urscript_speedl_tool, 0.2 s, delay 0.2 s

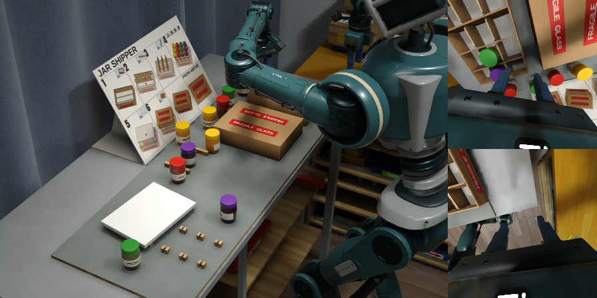R 416 995 1889, 0 100 0, 51 0 86, 60. L 103 985 1790, 0 100 1, -87 0 -49, 48. Base. Camera 1120, 0 58 82, 100 0 0

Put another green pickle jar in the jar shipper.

speedl(in_tool([0.000, 0.000, 0.000, 0.00, 0.00, 0.00]), a=5) # right
rq_move(116) # right
speedl(in_tool([0.143, 0.197, 0.005, 0.00, 0.00, 0.00]), a=5) # left
rq_move(137) # left
set_base([0.000, 0.000, 0.00])
